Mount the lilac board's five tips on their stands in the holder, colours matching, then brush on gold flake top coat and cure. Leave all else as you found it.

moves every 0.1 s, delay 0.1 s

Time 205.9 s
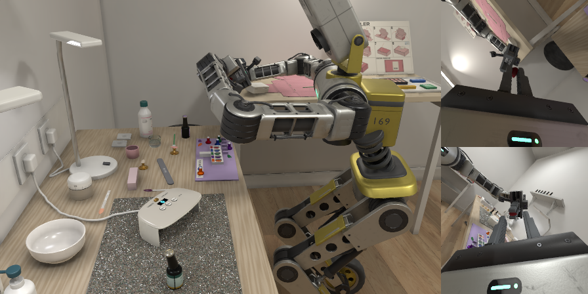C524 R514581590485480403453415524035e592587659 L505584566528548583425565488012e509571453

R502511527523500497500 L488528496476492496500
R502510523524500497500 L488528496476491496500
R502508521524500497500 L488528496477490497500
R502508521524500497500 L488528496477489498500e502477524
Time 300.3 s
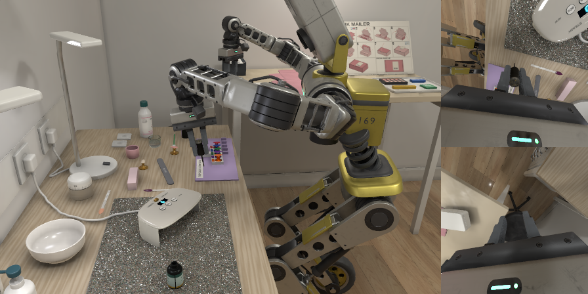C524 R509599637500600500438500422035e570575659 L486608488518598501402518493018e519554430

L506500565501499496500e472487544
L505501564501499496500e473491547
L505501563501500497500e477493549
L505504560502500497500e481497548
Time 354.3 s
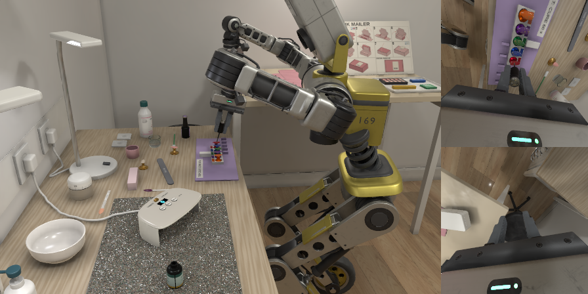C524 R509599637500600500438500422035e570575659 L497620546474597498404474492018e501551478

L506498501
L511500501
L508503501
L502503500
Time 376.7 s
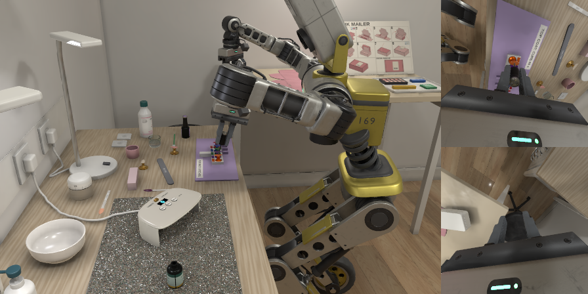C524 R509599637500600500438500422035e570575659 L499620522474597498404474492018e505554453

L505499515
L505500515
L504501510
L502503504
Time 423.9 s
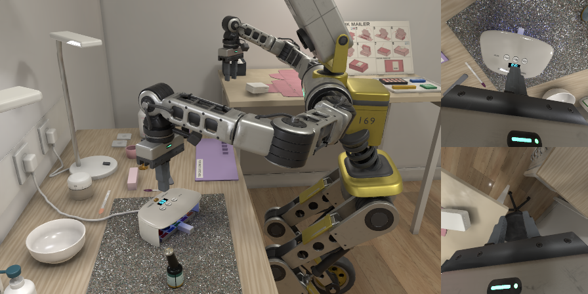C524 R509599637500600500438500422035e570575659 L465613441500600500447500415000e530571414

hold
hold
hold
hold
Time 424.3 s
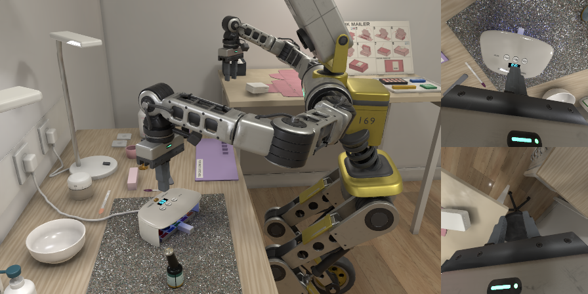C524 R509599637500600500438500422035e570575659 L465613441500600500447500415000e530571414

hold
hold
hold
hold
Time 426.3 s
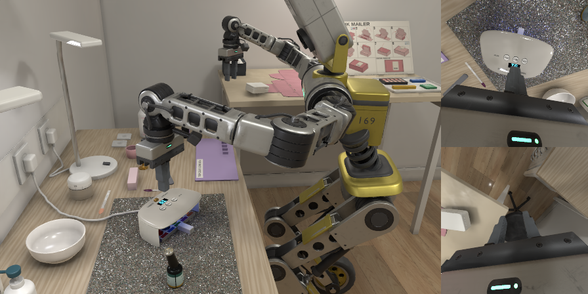C524 R509599637500600500438500422035e570575659 L465613441500600500447500415000e530571414

hold
hold
hold
hold
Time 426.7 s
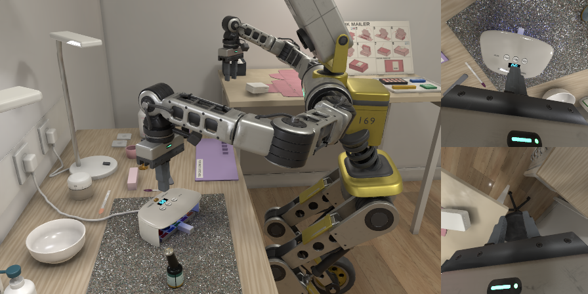C524 R509599637500600500438500422035e570575659 L465613441500600500447500415000e530571414

hold
hold
hold
hold
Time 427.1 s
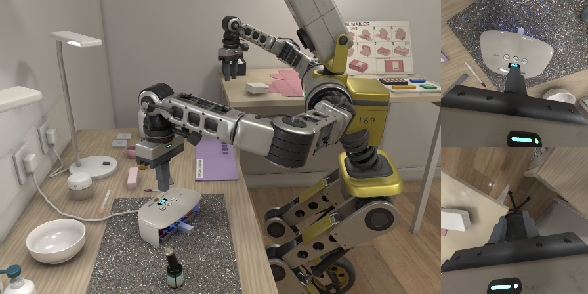C524 R509599637500600500438500422035e570575659 L465613441500600500447500415000e530571414

hold
hold
hold
hold
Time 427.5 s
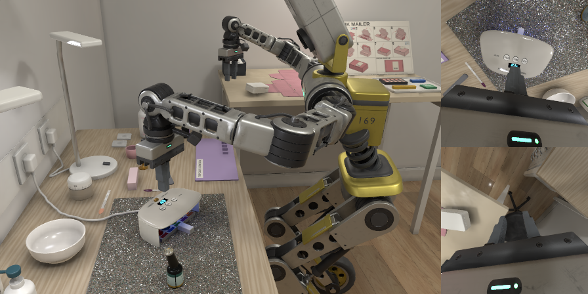C524 R509599637500600500438500422035e570575659 L465613441500600500447500415000e530571414

hold
hold
hold
hold
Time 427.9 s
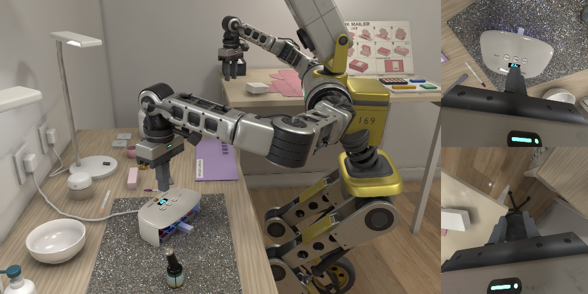C524 R509599637500600500438500422035e570575659 L465613441500600500447500415000e530571414

hold
hold
hold
hold
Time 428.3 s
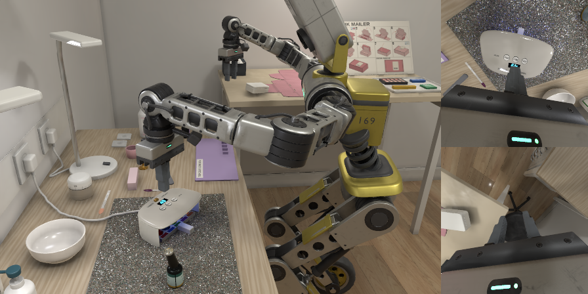C524 R509599637500600500438500422035e570575659 L465613441500600500447500415000e530571414

hold
hold
hold
hold
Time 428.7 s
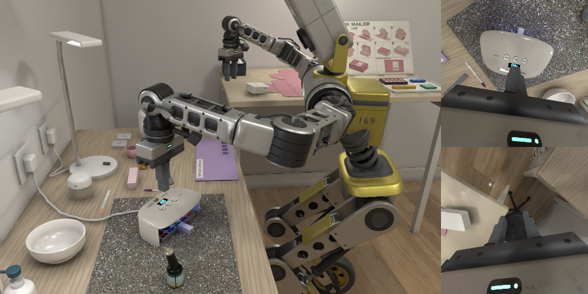C524 R509599637500600500438500422035e570575659 L465613441500600500447500415000e530571414

hold
hold
hold
hold
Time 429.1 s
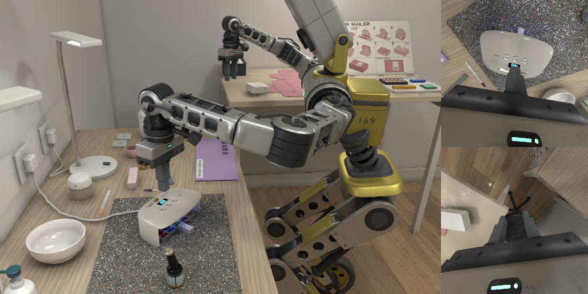C524 R509599637500600500438500422035e570575659 L465613441500600500447500415000e530571414

hold
hold
hold
hold
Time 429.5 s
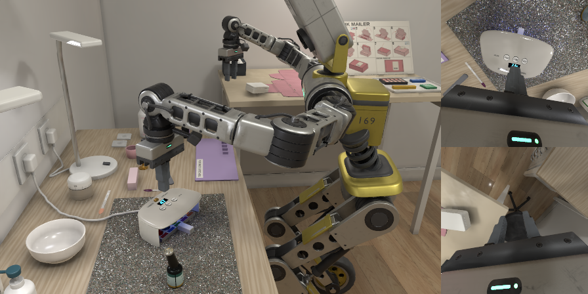C524 R509599637500600500438500422035e570575659 L465613441500600500447500415000e530571414

hold
hold
hold
hold
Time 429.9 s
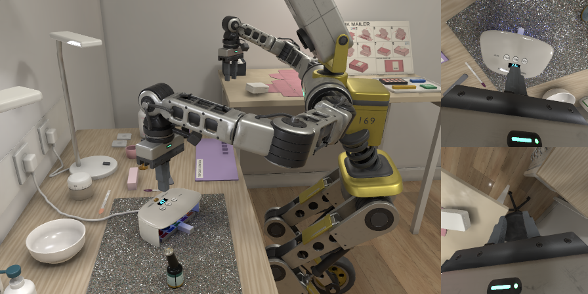C524 R509599637500600500438500422035e570575659 L465613441500600500447500415000e530571414

hold
hold
hold
hold
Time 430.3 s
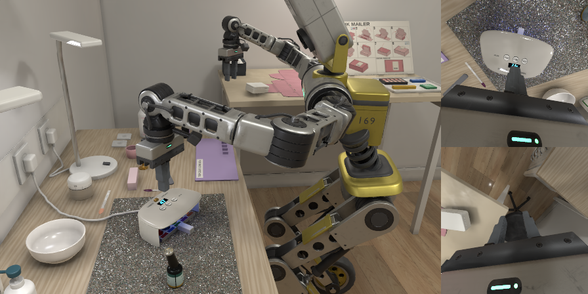C524 R509599637500600500438500422035e570575659 L465613441500600500447500415000e530571414

hold
hold
hold
hold
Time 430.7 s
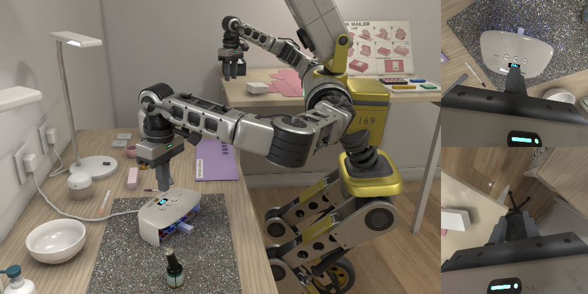C524 R509599637500600500438500422035e570575659 L465613441500600500447500415000e530571414

hold
hold
hold
hold
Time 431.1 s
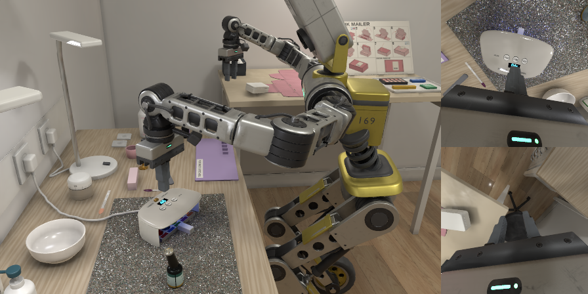C524 R509599637500600500438500422035e570575659 L465613441500600500447500415000e530571414

hold
hold
hold
hold
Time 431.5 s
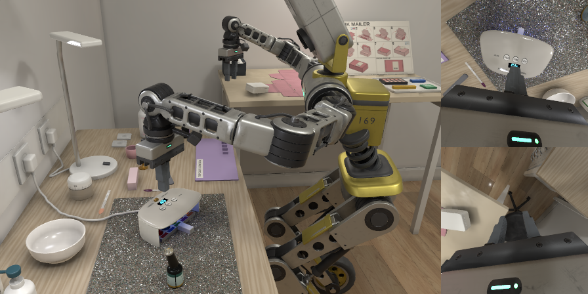C524 R509599637500600500438500422035e570575659 L465613441500600500447500415000e530571414

hold
hold
hold
hold
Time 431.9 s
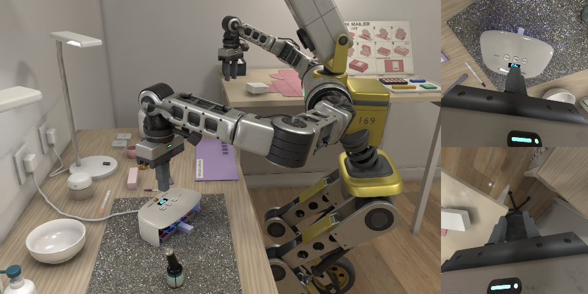C524 R509599637500600500438500422035e570575659 L465613441500600500447500415000e530571414

hold
hold
hold
hold
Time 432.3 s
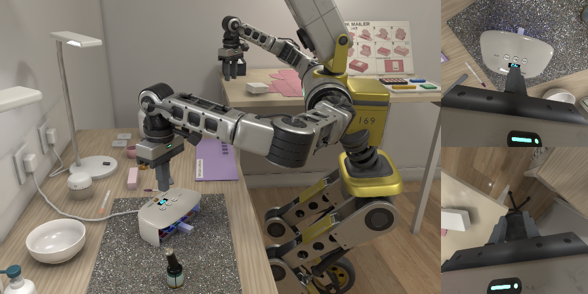C524 R509599637500600500438500422035e570575659 L465613441500600500447500415000e530571414

hold
hold
hold
hold
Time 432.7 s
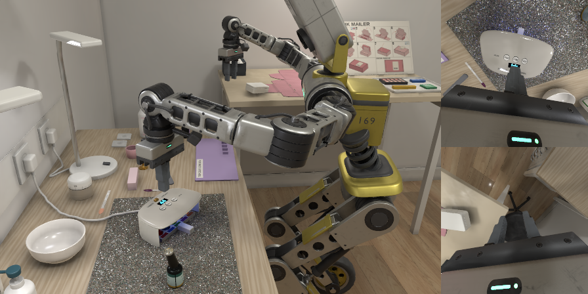C524 R509599637500600500438500422035e570575659 L465613441500600500447500415000e530571414

hold
hold
hold
hold
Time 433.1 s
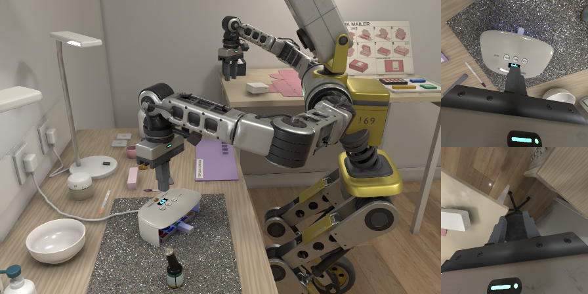C524 R509599637500600500438500422035e570575659 L465613441500600500447500415000e530571414

hold
hold
hold
hold
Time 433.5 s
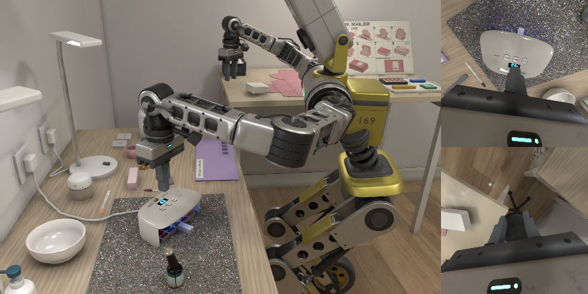C524 R509599637500600500438500422035e570575659 L465613441500600500447500415000e530571414

hold
hold
hold
hold
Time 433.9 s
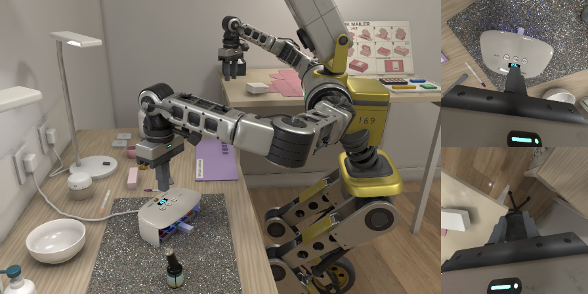C524 R509599637500600500438500422035e570575659 L465613441500600500447500415000e530571414

hold
hold
hold
hold
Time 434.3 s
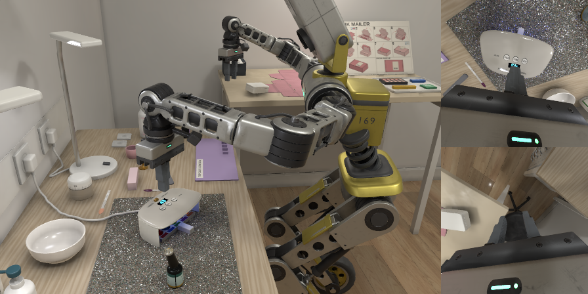C524 R509599637500600500438500422035e570575659 L465613441500600500447500415000e530571414

hold
hold
hold
hold
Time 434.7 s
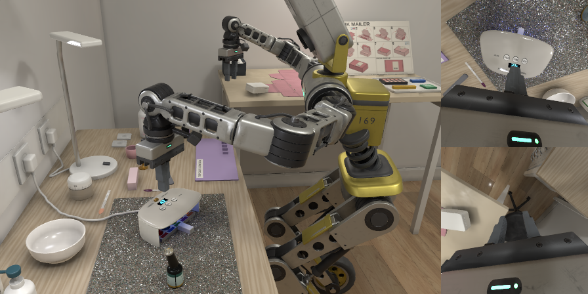C524 R509599637500600500438500422035e570575659 L465613441500600500447500415000e530571414

hold
hold
hold
hold
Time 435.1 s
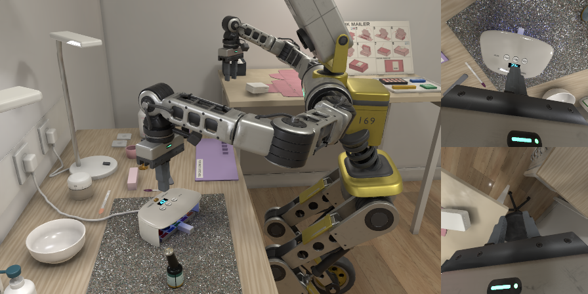C524 R509599637500600500438500422035e570575659 L465613441500600500447500415000e530571414

hold
hold
hold
hold
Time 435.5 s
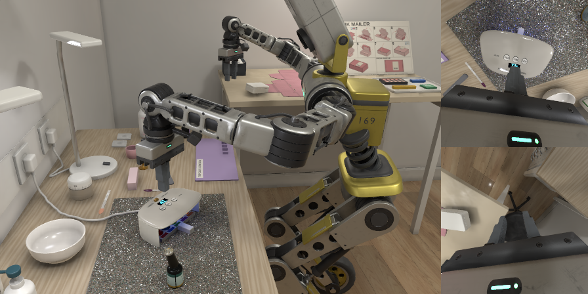C524 R509599637500600500438500422035e570575659 L465613441500600500447500415000e530571414

hold
hold
hold
hold
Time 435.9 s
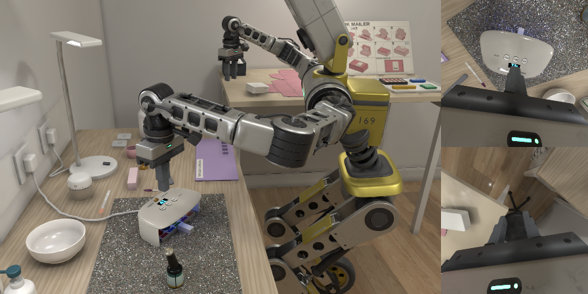C524 R509599637500600500438500422035e570575659 L465613441500600500447500415000e530571414

hold
hold
hold
hold
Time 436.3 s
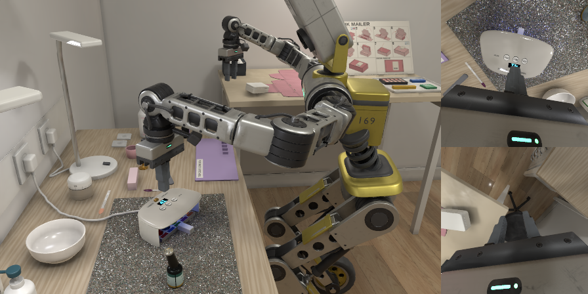C524 R509599637500600500438500422035e570575659 L465613441500600500447500415000e530571414

hold
hold
hold
hold
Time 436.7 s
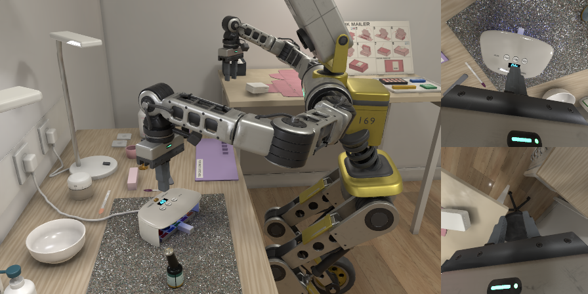C524 R509599637500600500438500422035e570575659 L465613441500600500447500415000e530571414

hold
hold
hold
hold
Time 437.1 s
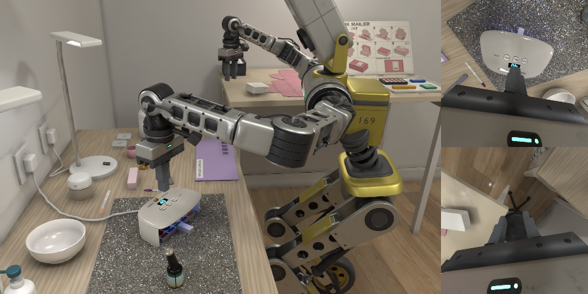C524 R509599637500600500438500422035e570575659 L465613441500600500447500415000e530571414

hold
hold
hold
hold
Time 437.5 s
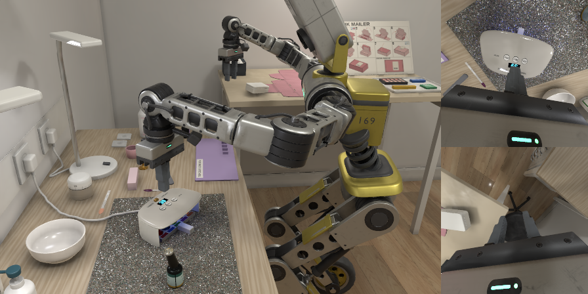C524 R509599637500600500438500422035e570575659 L465613441500600500447500415000e530571414

hold
hold
hold
hold
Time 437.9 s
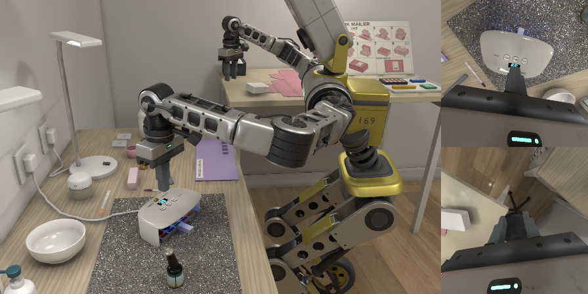C524 R509599637500600500438500422035e570575659 L465613441500600500447500415000e530571414

hold
hold
hold
hold
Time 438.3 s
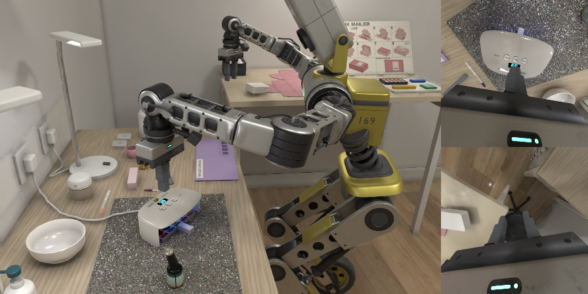C524 R509599637500600500438500422035e570575659 L465613441500600500447500415000e530571414

hold
hold
hold
hold
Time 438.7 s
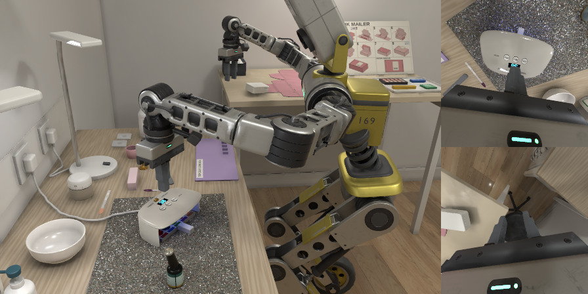C524 R509599637500600500438500422035e570575659 L465613441500600500447500415000e530571414

hold
hold
hold
hold
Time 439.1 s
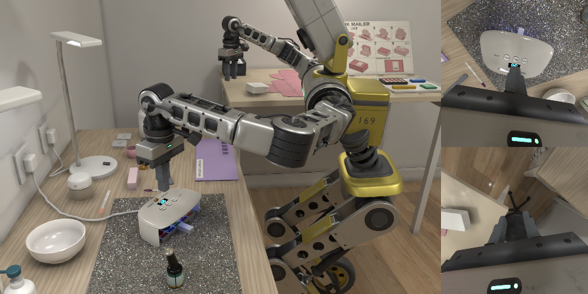C524 R509599637500600500438500422035e570575659 L465613441500600500447500415000e530571414

hold
hold
hold
hold
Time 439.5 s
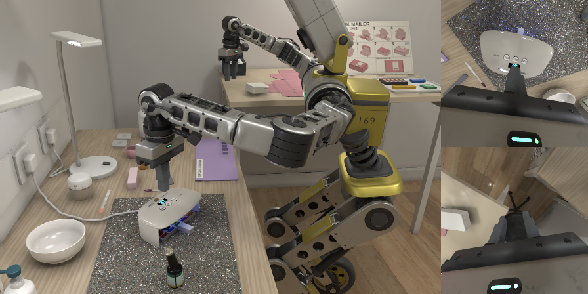C524 R509599637500600500438500422035e570575659 L465613441500600500447500415000e530571414

hold
hold
hold
hold
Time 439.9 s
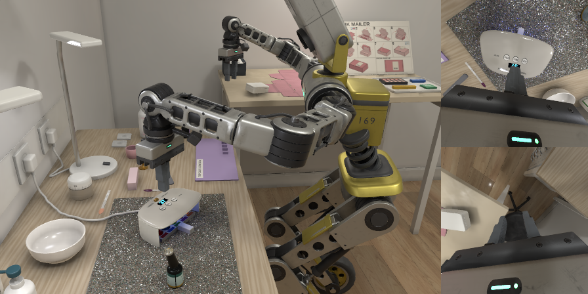C524 R509599637500600500438500422035e570575659 L465613441500600500447500415000e530571414

hold
hold
hold
hold
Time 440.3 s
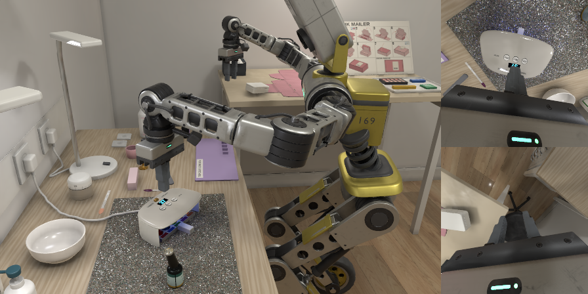C524 R509599637500600500438500422035e570575659 L465613441500600500447500415000e530571414

hold
hold
hold
hold
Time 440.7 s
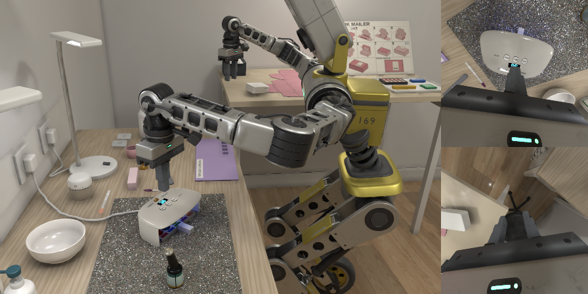C524 R509599637500600500438500422035e570575659 L465613441500600500447500415000e530571414

hold
hold
hold
hold
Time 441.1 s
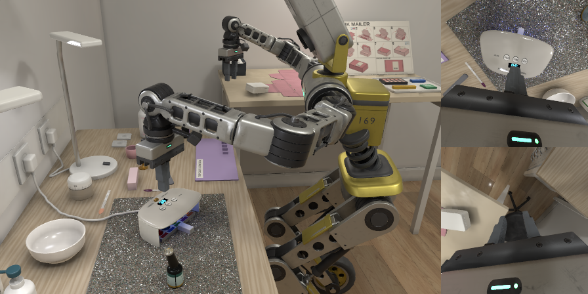C524 R509599637500600500438500422035e570575659 L465613441500600500447500415000e530571414

hold
hold
hold
hold
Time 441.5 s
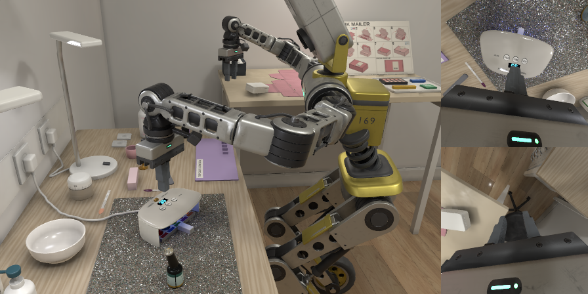C524 R509599637500600500438500422035e570575659 L465613441500600500447500415000e530571414

hold
hold
hold
hold
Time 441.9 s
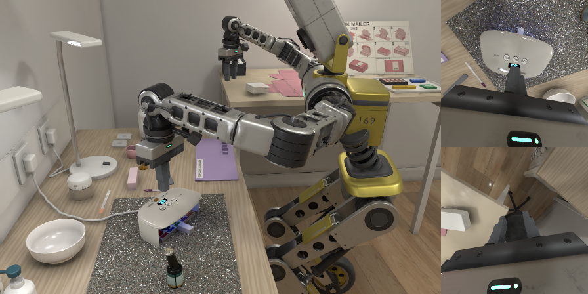C524 R509599637500600500438500422035e570575659 L465613441500600500447500415000e530571414

hold
hold
hold
hold
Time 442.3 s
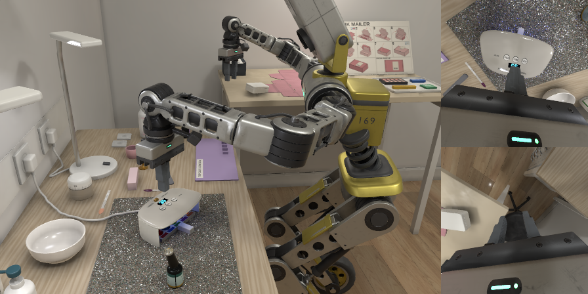C524 R509599637500600500438500422035e570575659 L465613441500600500447500415000e530571414

hold
hold
hold
hold
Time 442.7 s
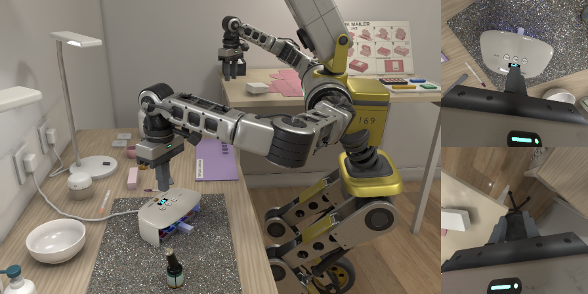C524 R509599637500600500438500422035e570575659 L465613441500600500447500415000e530571414

hold
hold
hold
hold
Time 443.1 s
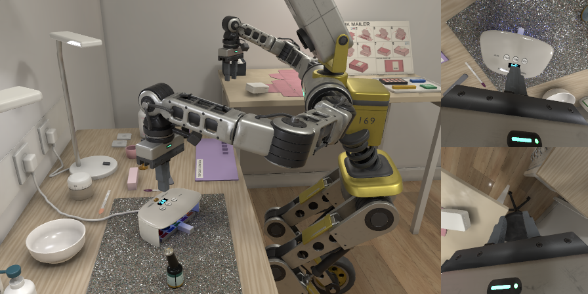C524 R509599637500600500438500422035e570575659 L465613441500600500447500415000e530571414

hold
hold
hold
hold
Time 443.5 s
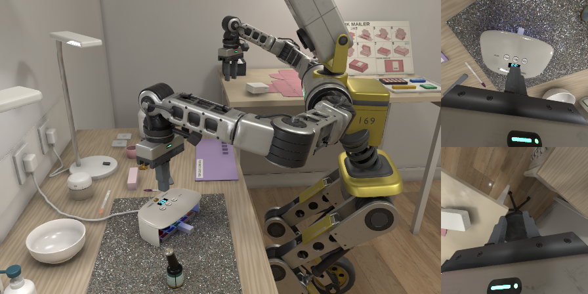C524 R509599637500600500438500422035e570575659 L465613441500600500447500415000e530571414

hold
hold
hold
hold
